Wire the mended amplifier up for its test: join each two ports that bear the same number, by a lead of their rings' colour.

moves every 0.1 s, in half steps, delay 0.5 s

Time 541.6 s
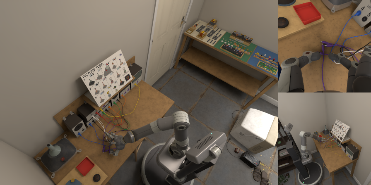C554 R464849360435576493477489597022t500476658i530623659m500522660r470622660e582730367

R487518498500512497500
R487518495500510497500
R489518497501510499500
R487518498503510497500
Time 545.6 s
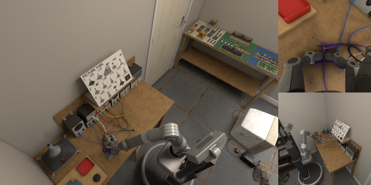C554 R457864358439579507497489599004t500483658i530625656m500511660r470632650e565736350

R503490500
R506478500501502501500
R507468502
R508464500500504503500
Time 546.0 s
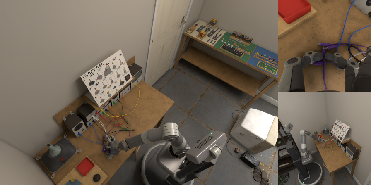C554 R456864358439579507496489599004t500483658i530626655m500511660r470626655e565736350

R507462502500506503500
R506462503501506501500e530496462
R504462502501506501500e530496467
R507460505501508504500
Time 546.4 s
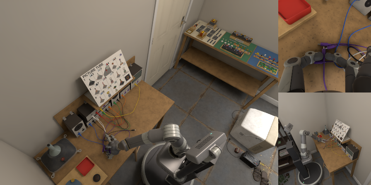C554 R457861358439579507497489599004t500483658i530626655m500511660r470626656e567735347

R507460502501508504500
R506458503501508504500
R504458504501508504500e532498473
R506460503501508504500e529498479
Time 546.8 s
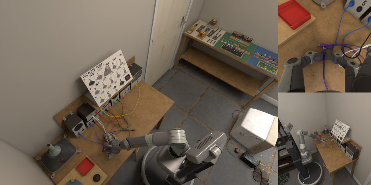C554 R459853358438578509500489599004t500483658i530626655m500511660r470626656e574733340

R504470502501508504500e523498490
R503480500e515496502
R501484501501504501500e511496512
R503486500e509494519
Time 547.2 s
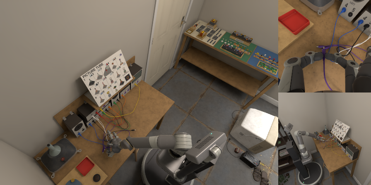C554 R460844359436576513506489599004t500483658i530626655m500511660r470626656e582733333

R503488500500502500500e510492526
R503486503500504500500e510490532
R501484501500504503500e511490533
R501484501500504503500e510492532
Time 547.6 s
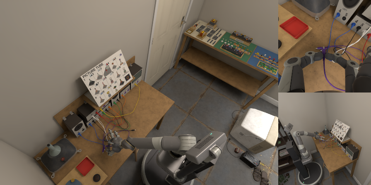C554 R461837360435574516512488599004t500483658i530626655m500511660r470626656e587732331

R503486500e509494530
R501484501501502501500e509494530
R501484501501504504500e509494527
R501484501e509496522
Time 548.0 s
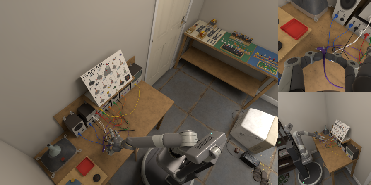C554 R462834360435574518514488598004t500483658i530626655m500511660r470626656e589730337

R501486501501502501500e508498520
R503480500501504501500e510498526
R506460503501510504500
R508440503502514509500
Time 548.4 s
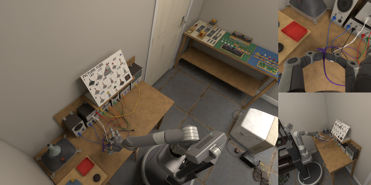C554 R462830360434573520516488598004t500483658i530626655m500511660r470626656e592728344

R508428506504516510500e526496563
R508414506504518510500e528498545
R511402506505520512500e530500527
R512396508507522513500e528500513
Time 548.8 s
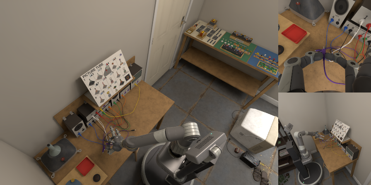C554 R462827360433571522519488597004t500483658i530626655m500511660r470626656e594728349

R511396506508522512500e521500499
R510398505508522512500
R511398506508522512500
R513398505509522510500
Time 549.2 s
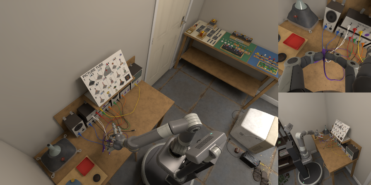C554 R464811362432566531531488594004t500483658i530626655m500511660r470626656e600727363

R511400506511522512500
R510400505511522512500
R511398506511522509500
R511398506511522509500
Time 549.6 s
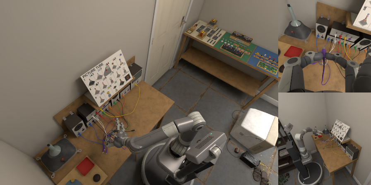C554 R467790363432559544545487588004t500483658i530626655m500511660r470626656e605727365

R511398506511522509500
R511400506512522508500
R511400506514522506500
R511398506514520506500
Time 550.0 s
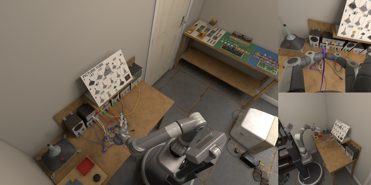C554 R470764365436548560562488577004t500483658i530626655m500511660r470626656e605727363

R512398508512520508500
R515398511511520506500
R515400511511518503500
R518402514510514502500
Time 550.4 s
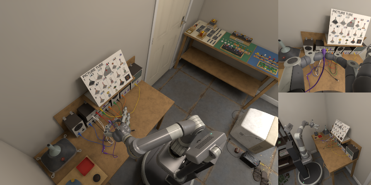C554 R473741367443539573575487565004t500483658i530626655m500511660r470626656e601727358

R525408518507510502500
R536428524504508502500
R543450529503508500500
R541476527501508499500
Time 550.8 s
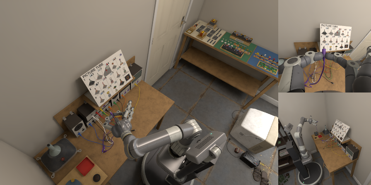C554 R477718370453530583584487552004t500483658i530626655m500511660r470626656e594727351

R534496523500508500500
R523504517
R514504509501504499500
R507504505
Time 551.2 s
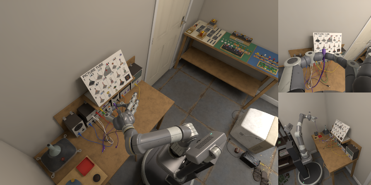C554 R483698374460526588589486544004t500483658i530626655m500511660r470626656e590729347

R500502500
hold
hold
hold
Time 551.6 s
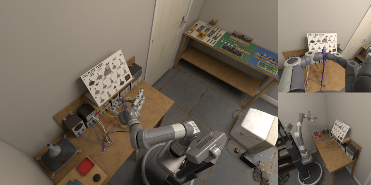C554 R490696379464526590591486540004t500483658i530626655m500511660r470626656e593728350

hold
hold
hold
hold
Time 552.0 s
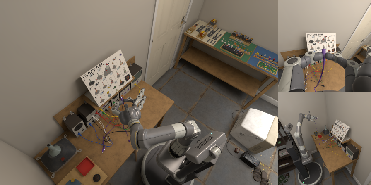C554 R491696379466526590591485539004t500483658i530626655m500511660r470626656e594728350

hold
hold
hold
hold
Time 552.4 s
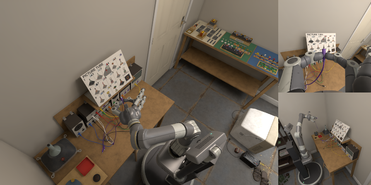C554 R491696379466526590591485539004t500483658i530626655m500511660r470626656e594728350

hold
hold
hold
hold
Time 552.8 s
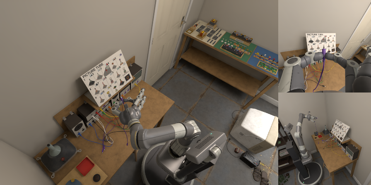C554 R491696379466526590591485539004t500483658i530626655m500511660r470626656e594728350

hold
hold
hold
hold
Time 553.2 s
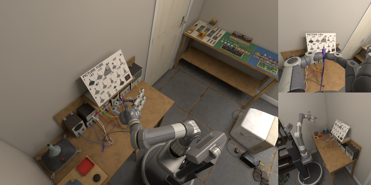C554 R491696379466526590591485539004t500483658i530626655m500511660r470626656e594728350

hold
hold
hold
hold
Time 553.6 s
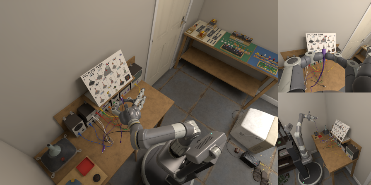C554 R491696379466526590591485539004t500483658i530626655m500511660r470626656e594728350

hold
hold
hold
hold
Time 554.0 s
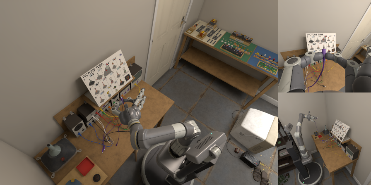C554 R491696379466526590591485539004t500483658i530626655m500511660r470626656e594728350

hold
hold
hold
hold
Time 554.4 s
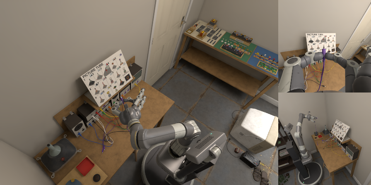C554 R491696379466526590591485539004t500483658i530626655m500511660r470626656e594728350

hold
hold
hold
hold
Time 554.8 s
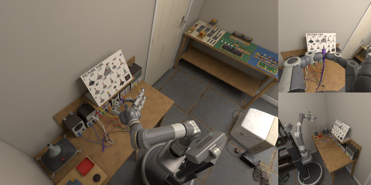C554 R491696379466526590591485539004t500483658i530626655m500511660r470626656e594728350

hold
hold
hold
hold
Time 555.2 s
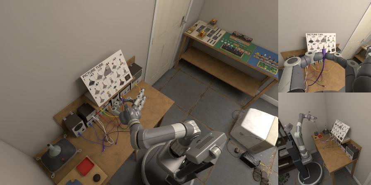C554 R491696379466526590591485539004t500483658i530626655m500511660r470626656e594728350

hold
hold
hold
hold
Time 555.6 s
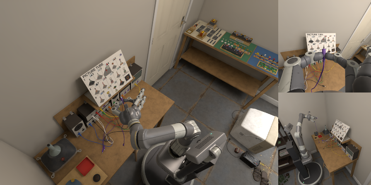C554 R491696379466526590591485539004t500483658i530626655m500511660r470626656e594728350

hold
hold
hold
hold
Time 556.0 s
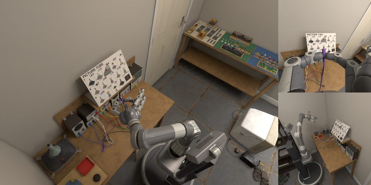C554 R491696379466526590591485539004t500483658i530626655m500511660r470626656e594728350

hold
hold
hold
hold
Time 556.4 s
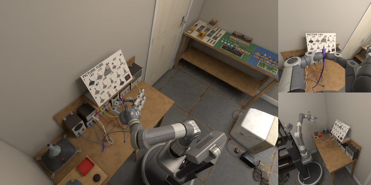C554 R491696379466526590591485539004t500483658i530626655m500511660r470626656e594728350

hold
hold
hold
hold
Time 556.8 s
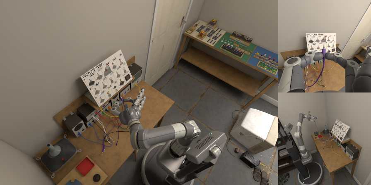C554 R491696379466526590591485539004t500483658i530626655m500511660r470626656e594728350

hold
hold
hold
hold
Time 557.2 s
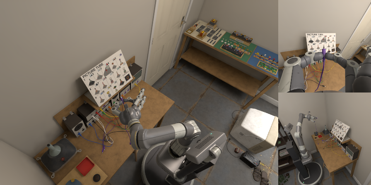C554 R491696379466526590591485539004t500483658i530626655m500511660r470626656e594728350

hold
hold
hold
hold
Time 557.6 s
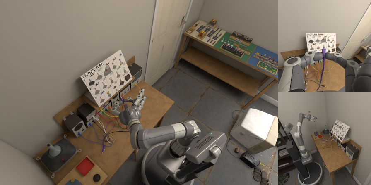C554 R491696379466526590591485539004t500483658i530626655m500511660r470626656e594728350

hold
hold
hold
hold
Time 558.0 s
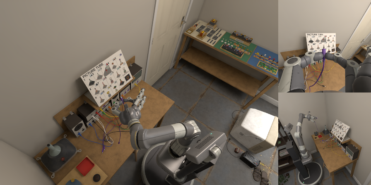C554 R491696379466526590591485539004t500483658i530626655m500511660r470626656e594728350

hold
hold
hold
hold
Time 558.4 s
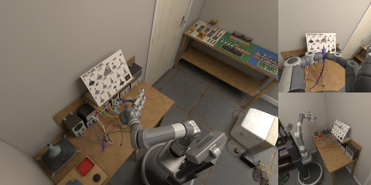C554 R491696379466526590591485539004t500483658i530626655m500511660r470626656e594728350

hold
R500508500
R500520500
R500532500
